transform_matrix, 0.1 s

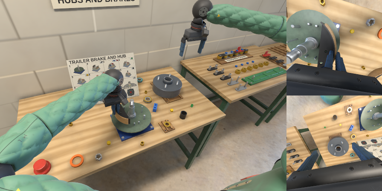R 731 -114 382, 0 0 -100, 0 100 0, 110. L 670 331 137, 0 0 -100, -7 100 0, 9. Base. Camera 98 456 757, 68 -33 -66, -39 -92 6
right matrix: -1.000 0.000 -0.002 0.731 0.000 1.000 -0.003 -0.114 0.002 -0.003 -1.000 0.382; gripper: 0.110
left matrix: -0.998 -0.065 -0.004 0.670 -0.065 0.998 0.004 0.331 0.003 0.004 -1.000 0.137; gripper: 0.009
base: 0.000 0.000 0.000

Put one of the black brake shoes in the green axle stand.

left matrix: -0.998 -0.069 -0.004 0.670 -0.069 0.998 0.002 0.329 0.004 0.002 -1.000 0.134; gripper: 0.000
